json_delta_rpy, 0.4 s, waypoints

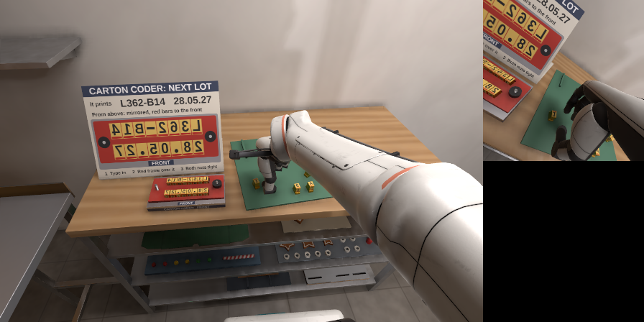R 501 50 62, -2 1 -100, 100 -2 -2, 23, tips 23 35 155, 24 97 157, 9 62 105, -14 57 94, -30 55 85. Base. Camera 23 151 593, 73 -5 -68, -7 -100 0

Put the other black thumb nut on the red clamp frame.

{"arm": {"position": {"x": -3.0, "y": -34.8, "z": -13.9}, "rotation": {"roll": -0.5, "pitch": 0.1, "yaw": 1.2}, "thumb": {"thumb_x": 0.0, "thumb_y": -0.2, "thumb_z": 0.0}, "index": {"index_x": 0.0, "index_y": 0.0, "index_z": -0.1}, "middle": {"middle_x": 0.0, "middle_y": 0.0, "middle_z": 0.1}, "ring": {"ring_x": -0.1, "ring_y": 0.1, "ring_z": -0.3}, "little": {"little_x": 0.2, "little_y": 0.5, "little_z": -0.5}}}
